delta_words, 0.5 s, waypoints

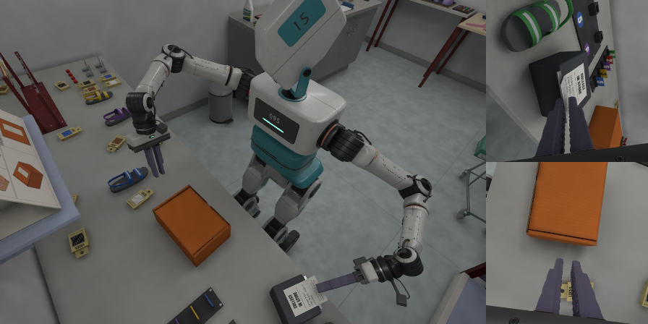R -261 711 541, 9 96 -28, -69 -14 -71, 14. L 294 815 193, -83 53 -15, -50 -84 -20, 7. Base. Camera 1730, 5 76 65, 100 -6 0

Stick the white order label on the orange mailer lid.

R right 0 L right 0 tipaway 0 close 3 B500500500
